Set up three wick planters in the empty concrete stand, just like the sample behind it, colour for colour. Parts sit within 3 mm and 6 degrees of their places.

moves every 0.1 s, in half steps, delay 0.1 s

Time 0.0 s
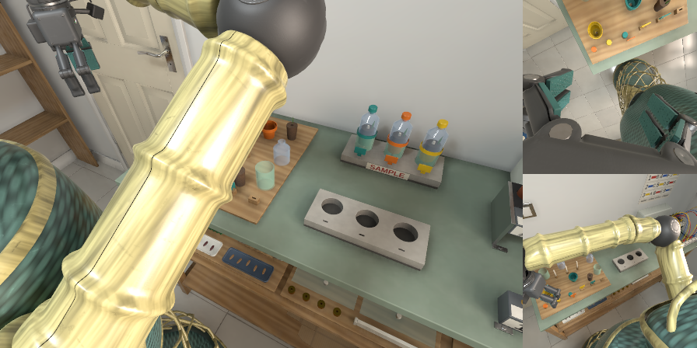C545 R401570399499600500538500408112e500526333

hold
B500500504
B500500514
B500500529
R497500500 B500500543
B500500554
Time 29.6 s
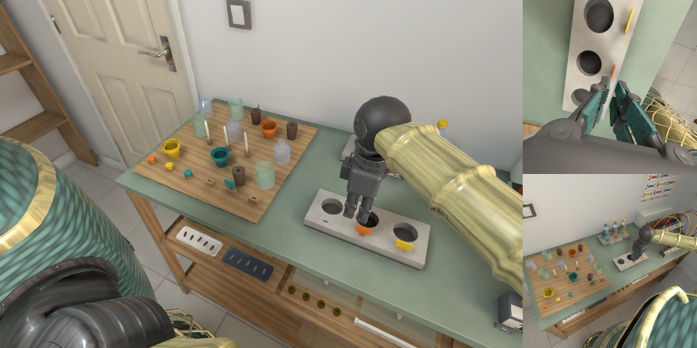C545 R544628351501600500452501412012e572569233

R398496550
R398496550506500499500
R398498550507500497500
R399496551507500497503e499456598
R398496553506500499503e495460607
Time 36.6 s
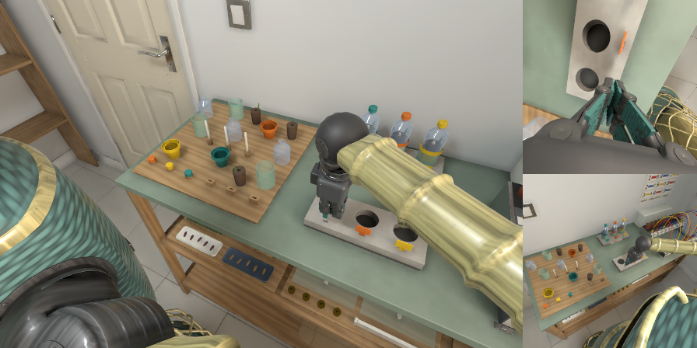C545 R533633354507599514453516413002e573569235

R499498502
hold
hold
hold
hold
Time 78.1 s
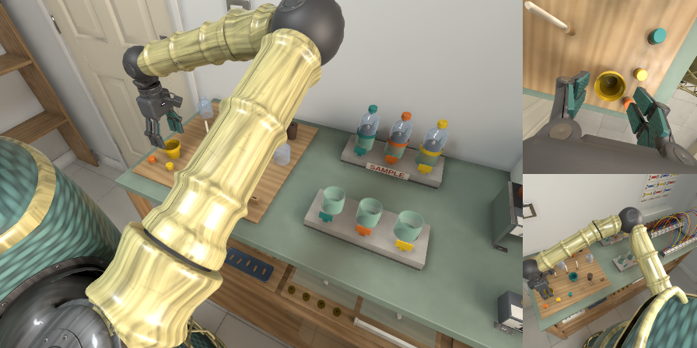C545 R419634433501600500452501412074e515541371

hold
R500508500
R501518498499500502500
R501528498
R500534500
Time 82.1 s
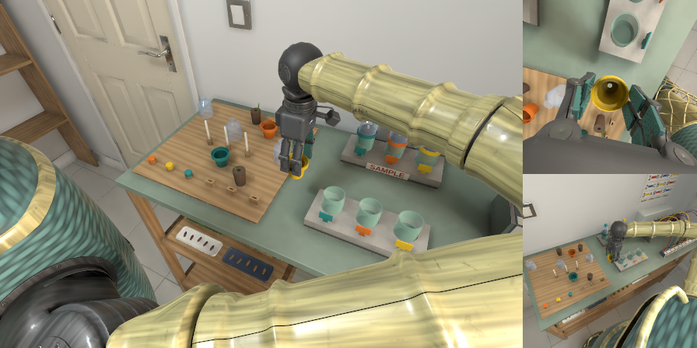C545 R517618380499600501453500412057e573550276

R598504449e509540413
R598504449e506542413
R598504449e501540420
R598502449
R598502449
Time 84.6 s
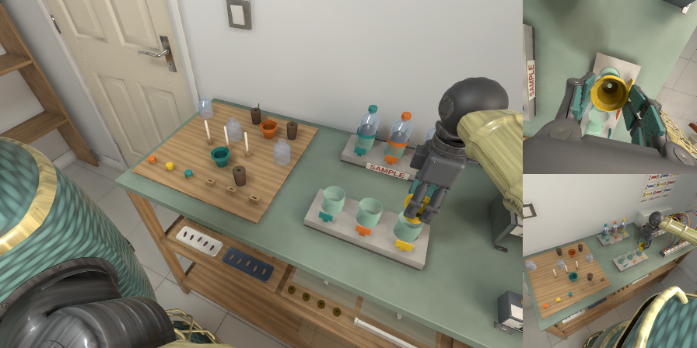C545 R578622348499600500453500412057e571572229

hold
hold
R499506502
R499516502
R497532500
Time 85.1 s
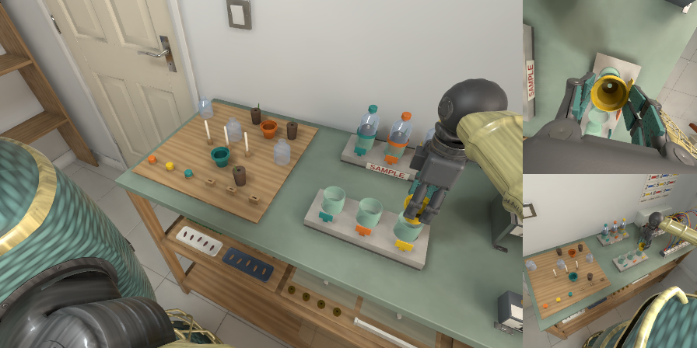C545 R578623348499600500453500412057e571573229

R497542500501500498500
R500540500
R500532500
R499520502
R497512500
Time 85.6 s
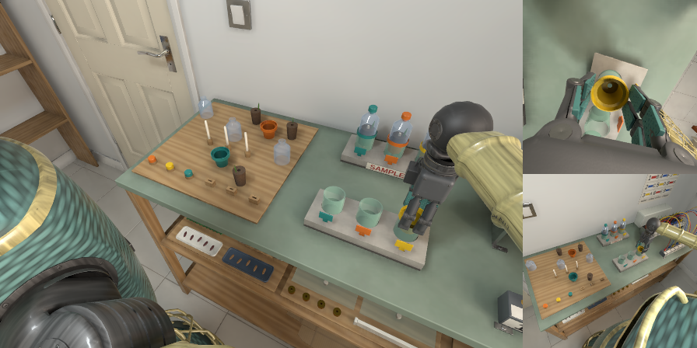C545 R577633348500600500453500412057e572575228

hold
hold
R500500500
hold
R500500500500500500510
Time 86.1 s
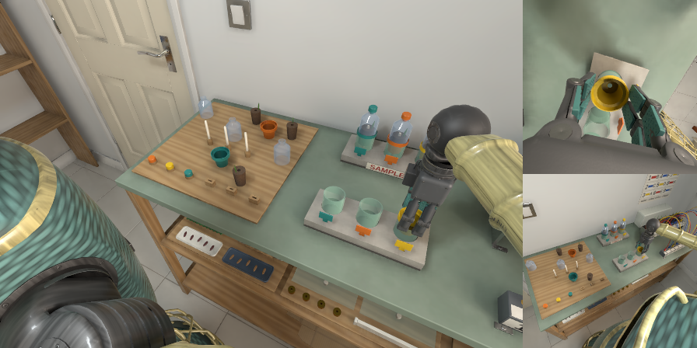C545 R577633348500600500453500412057e572575228

R499500502500500500509
hold
hold
hold
R498490499e500504503
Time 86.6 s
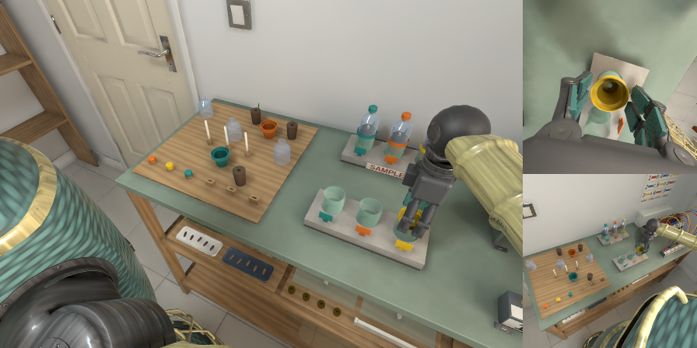C545 R577634348500600500453500412066e572575228

R497478500e500500503
R494460505e501492506
R490448515
R475456531
R461472551
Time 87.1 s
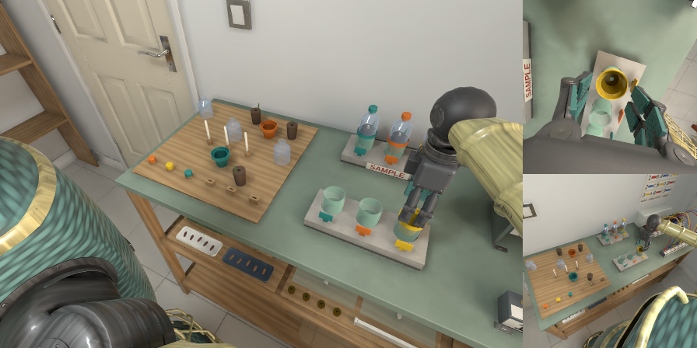C545 R576626349500600501453500412066e572574229

R447486570
R437496581
R434500585
R433502587500500500503e508470595
R433502587e506476598
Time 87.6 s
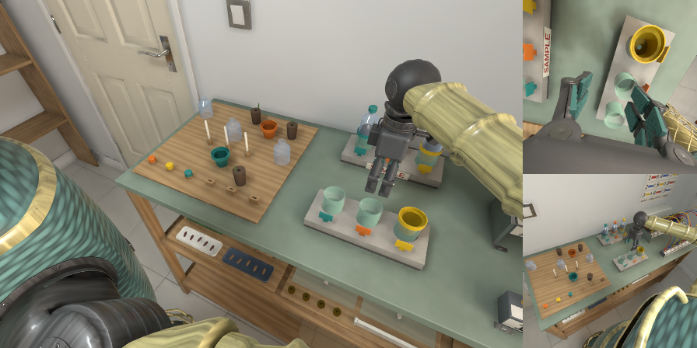C545 R561622370500600500453500412067e575564248

R433502587
R433502587
R431502589
R433500587
R434500588503500500503
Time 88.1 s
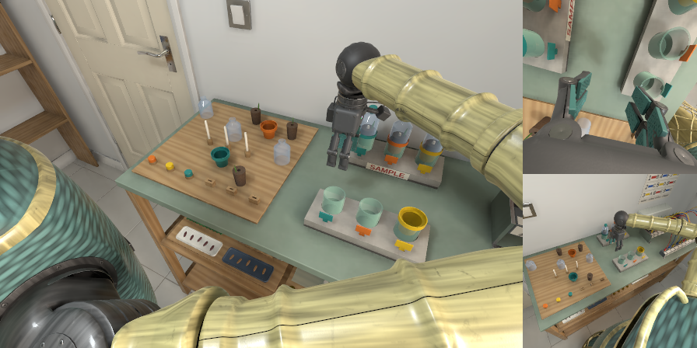C545 R543623394500600499453499412069e575556276

R433502587e481486599
R433502587e478492600
R433502587
R435502587
R434502585
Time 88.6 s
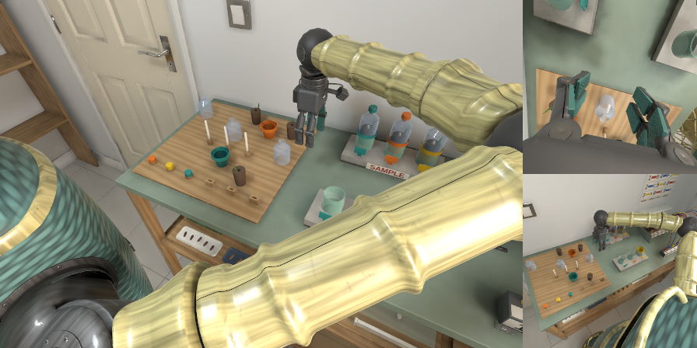C545 R526623417500600500452500412072e569551303

R433502587
R433502587
R435504587
R438510583
R441518578
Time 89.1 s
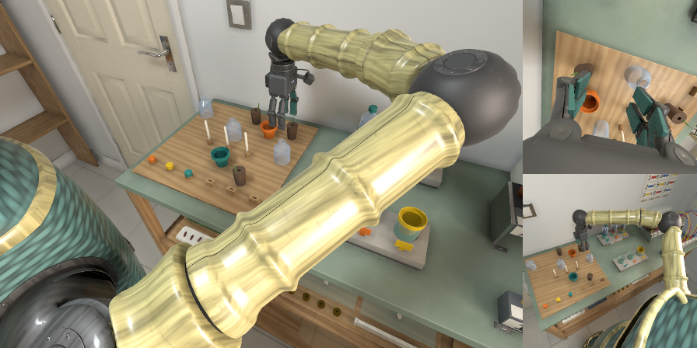C545 R508624440500600499452500412072e557549330

R453532562
R466542544e477530550
R480536528
R491524516
R495510507
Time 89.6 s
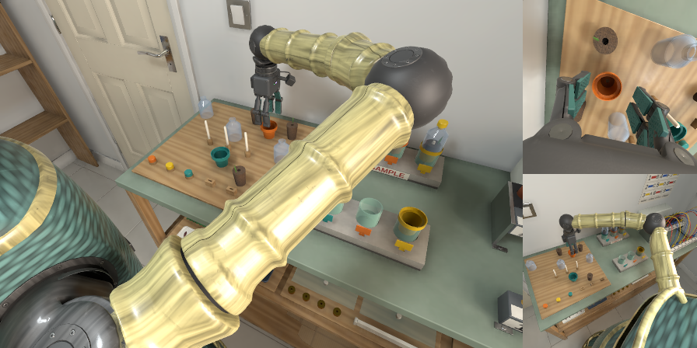C545 R498633454500600500452500412072e549554346

hold
R500500500
hold
hold
hold
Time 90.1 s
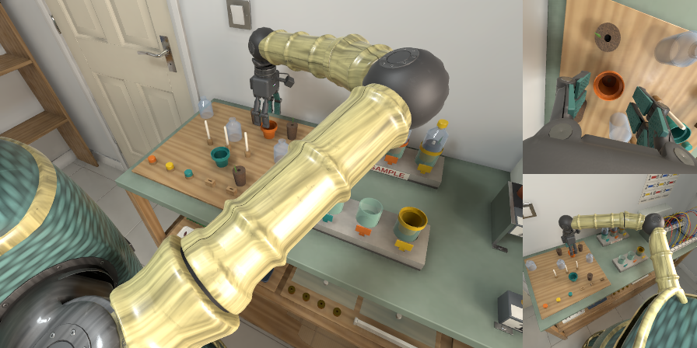C545 R498634454500600500452500412072e548555347

R501498498
hold
hold
hold
hold
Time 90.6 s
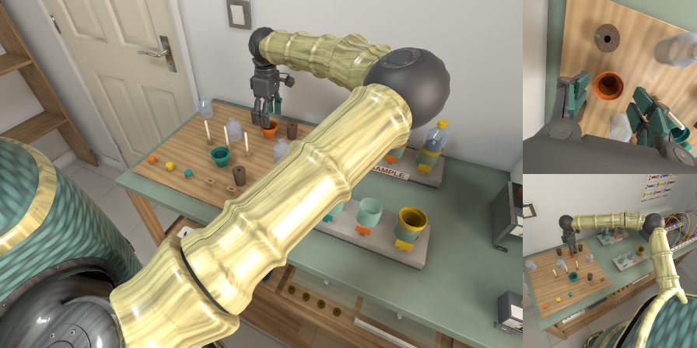C545 R498634454500600500452500412072e548555347

hold
hold
R499508502
R500518503
R500530503
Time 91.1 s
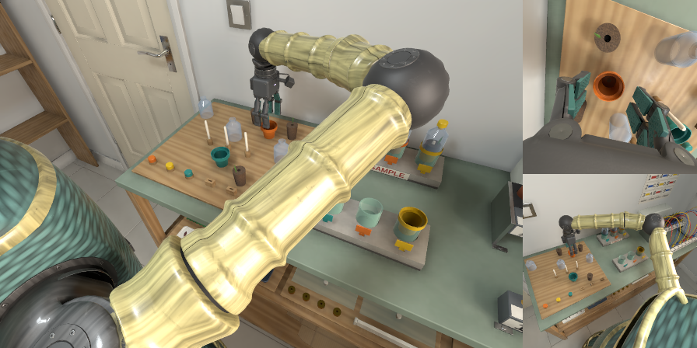C545 R498635454500600500452500412072e548555347

R500536503
R499532502
R500520500
hold
hold
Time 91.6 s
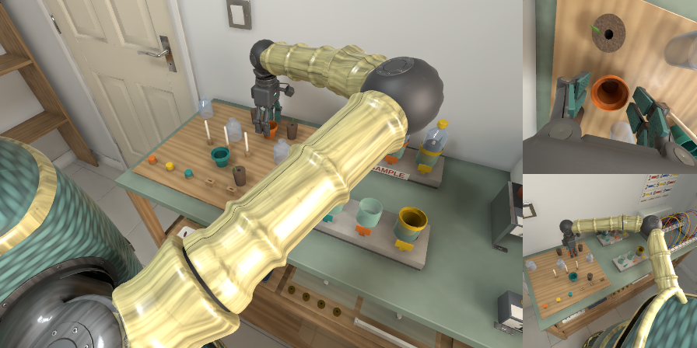C545 R498642455500600500452500412072e548559349

R500500500499498502481
hold
R500500500500500500500
hold
hold
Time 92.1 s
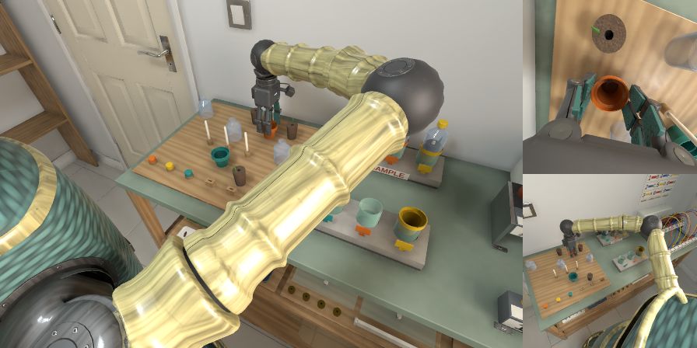C545 R498642455500600500453500412056e549559348

R500500500500500500496
hold
hold
R501492496
R504480491
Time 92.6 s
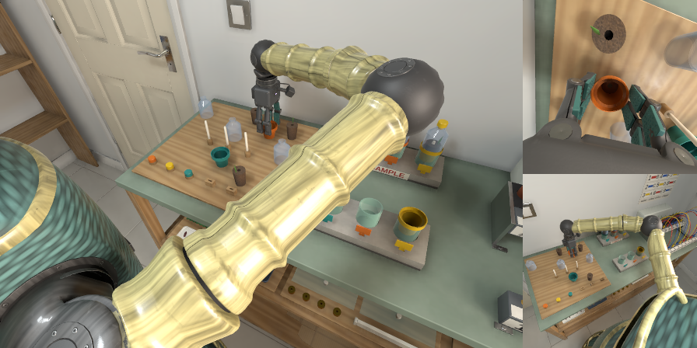C545 R498642454500600500453500412056e549559348

R510462483
R516446474
R525434459
R535430444
R543436430
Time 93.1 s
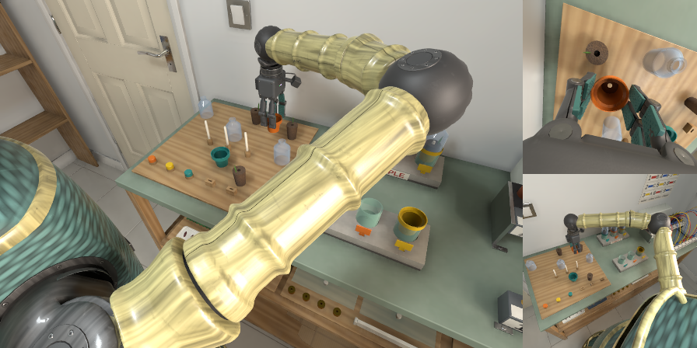C545 R502631449500600500453500412056e552553341

R549448422
R552464417
R556474412
R557486410
R558496409e539510405
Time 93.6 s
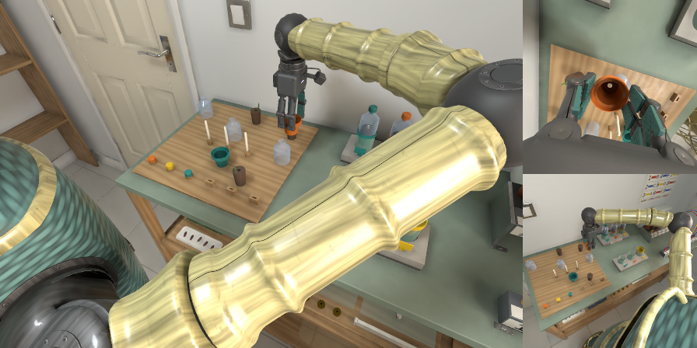C545 R517618425500600501453501412056e562547318

R556504408e537518404
R556504408e532518400
R556504408e527518401
R555504409e523520399
R557504410e519522398
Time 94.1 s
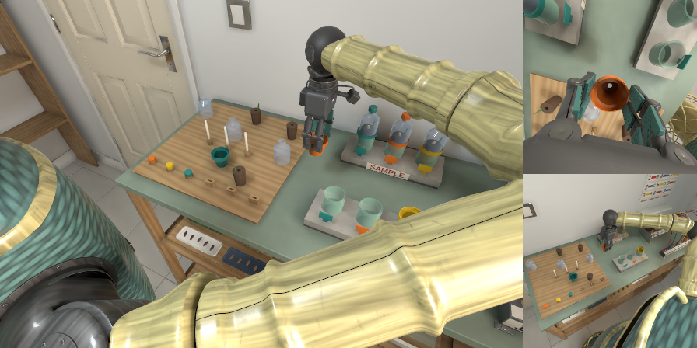C545 R532619401500600501453501412056e572551290

R558504409e515526397
R558504409
R556504408
R555504409
R555506414
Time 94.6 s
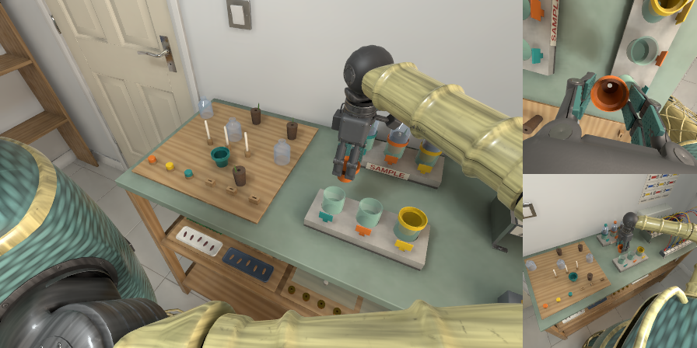C545 R547620376500600501453501412056e575558262

R546508425
R537508438
R525506459
R515504476
R507502490
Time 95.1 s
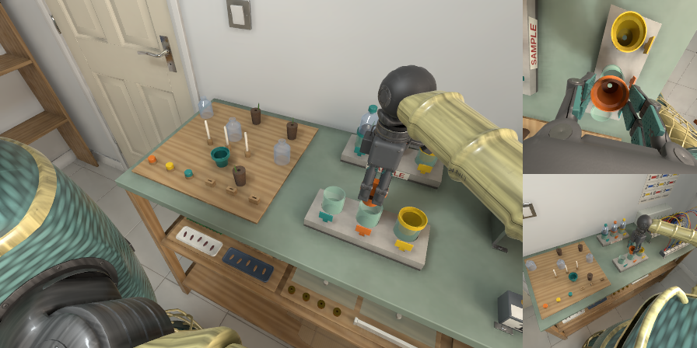C545 R557621360500600501453500412056e574566241

R501500496
R498500499
hold
hold
R499498502
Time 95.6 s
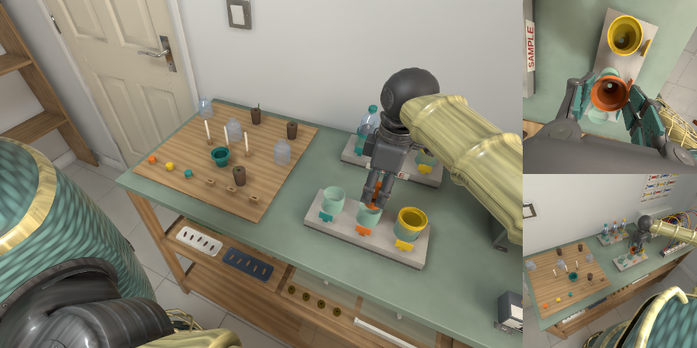C545 R558622359500600500453500412056e573566240

R498498503
R498498503
hold
hold
hold
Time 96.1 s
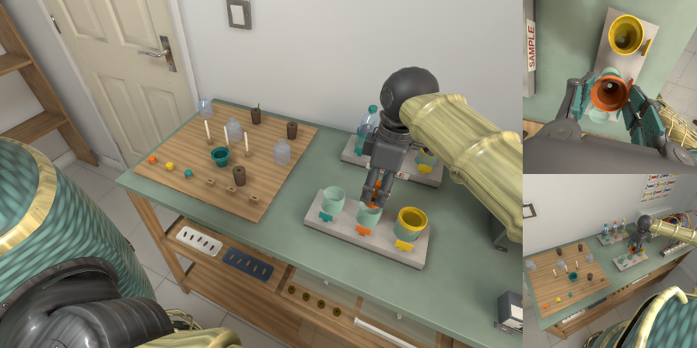C545 R558622359500600500453500412056e574566240

hold
hold
hold
hold
hold
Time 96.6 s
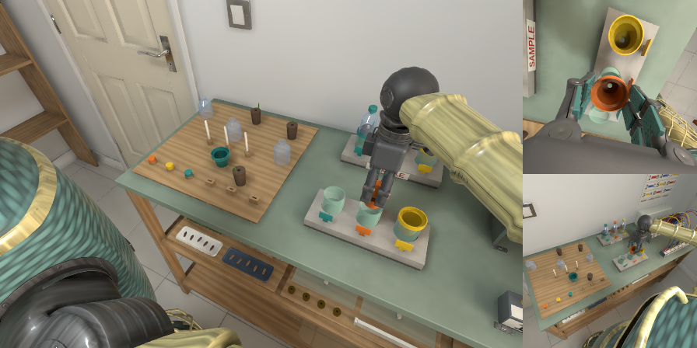C545 R558622359500600500453500412056e574566240

R498500499
hold
hold
hold
R500506500
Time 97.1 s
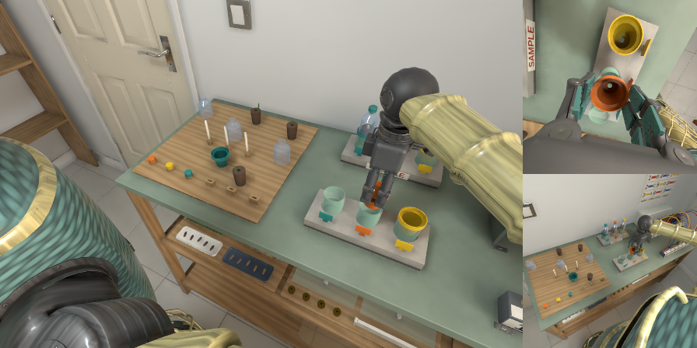C545 R557622359500600500453500412056e574566240

R500516500
R498532499499500502500
R498544499e504520501
R500544500
R500534500
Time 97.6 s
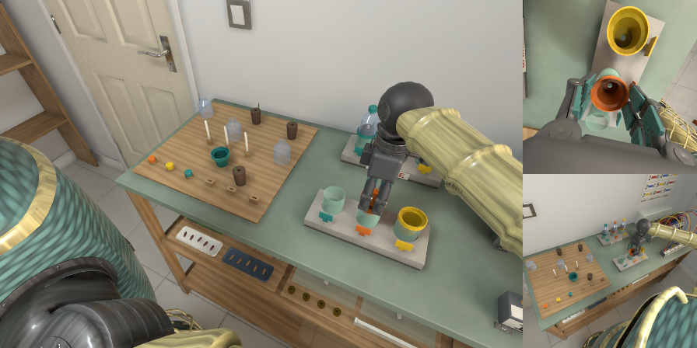C545 R558629359499600499453499412056e574569240

R499520502
R497512500
R499506502
R500502500
hold
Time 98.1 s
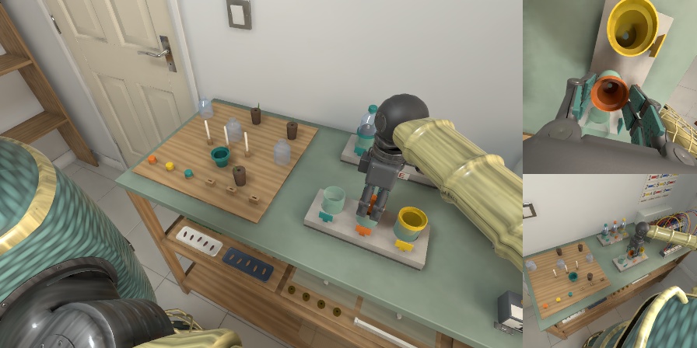C545 R558634359499600500453499412056e574570240

hold
R500502500500500500510
hold
R497500500
R497498500
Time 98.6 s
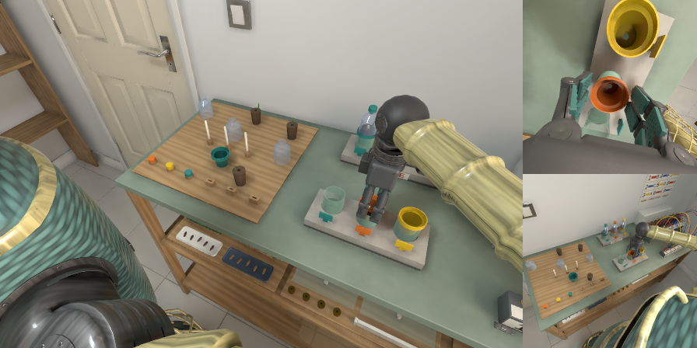C545 R558634359499600500453500412067e574571240

R497496500
R499488502
R499476502
R492458504
R484446508
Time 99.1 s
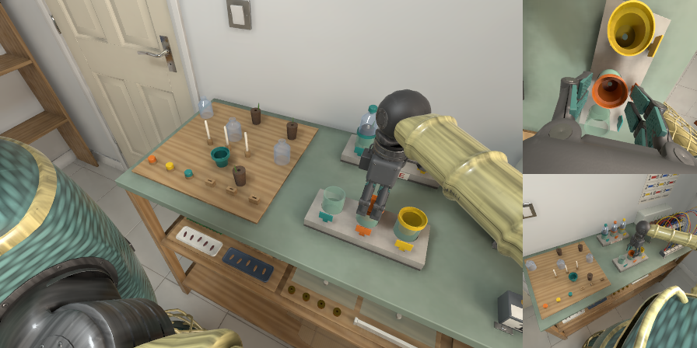C545 R557631359499600500453500412067e574570240

R465454522
R444472536498502499500
R423488548498504499500
R410494556500506500500e505468580
R404498559500508500500e503470588
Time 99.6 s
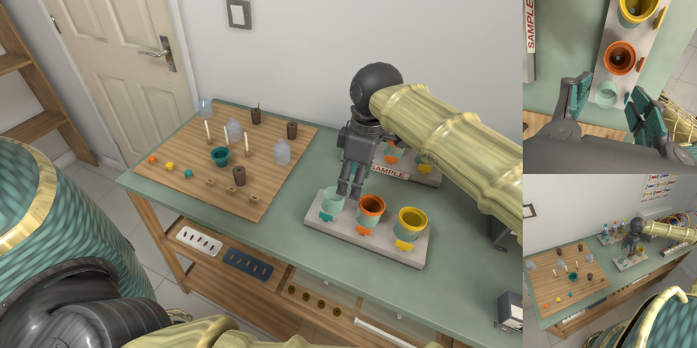C545 R544622368500600499451499413066e575562250

R402500560502512501503
R402502560502514501500
R404500559500512500505
R402500560500512500500
R402500560502514501500e481472602
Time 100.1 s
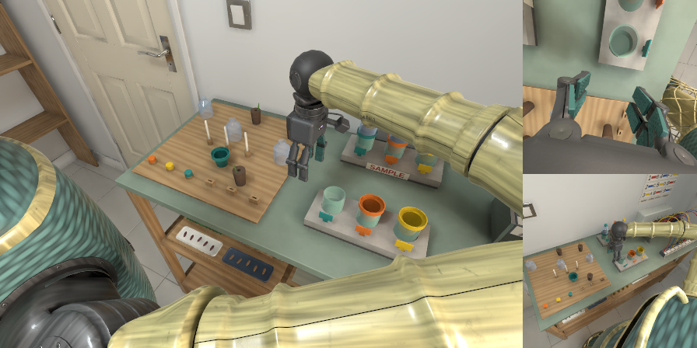C545 R521622382500600499443500418072e573552275

R404500559502514501500
R404500559502514501500
R402500560502514501500
R402500560502512501500
R404500562502512501500e455482601
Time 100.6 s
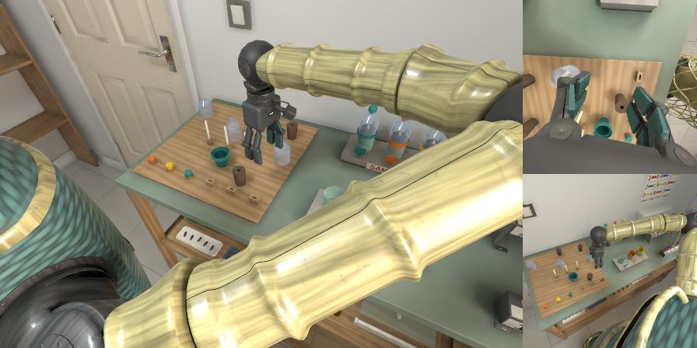C545 R493622400501600499432500427072e566543304

R404502559502514501500e451486600
R405506560502512501500
R408512557502508501500
R421520549
R438526539502502501500
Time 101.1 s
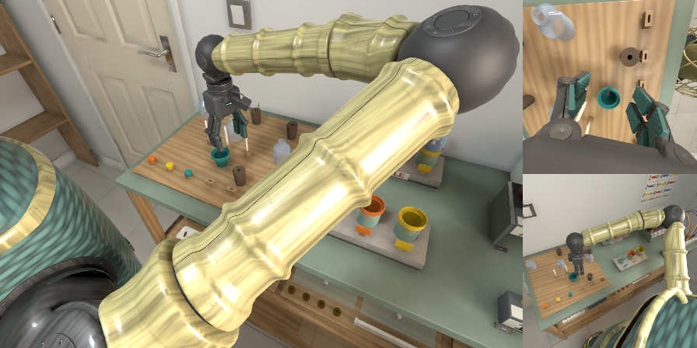C545 R468624415500600499425500434072e551538331

R460524525
R476516517
R490506507
R496502502
R500500500
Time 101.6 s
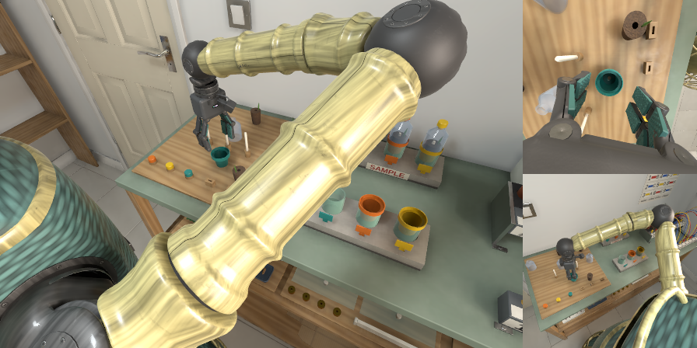C545 R460628420500600499425500434072e545539342

hold
hold
hold
hold
hold
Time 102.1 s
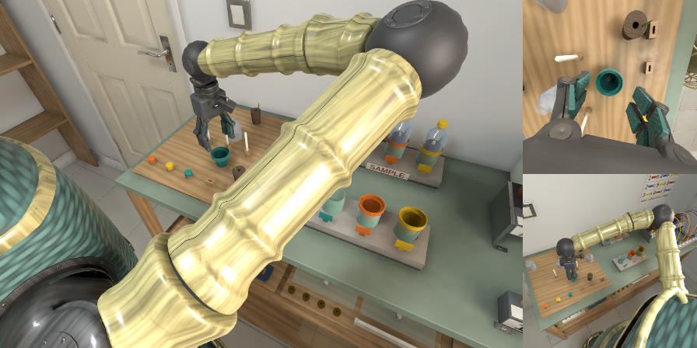C545 R460628420500600500425500434072e545539342

hold
R500508500
R500516500
R502532501
R502544501
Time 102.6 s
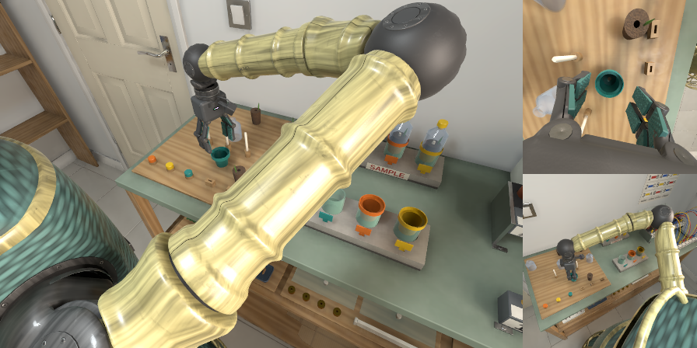C545 R460631420500600500425500434072e545540342

R502546501
R500540500
R500528500
R500518500
R500508500
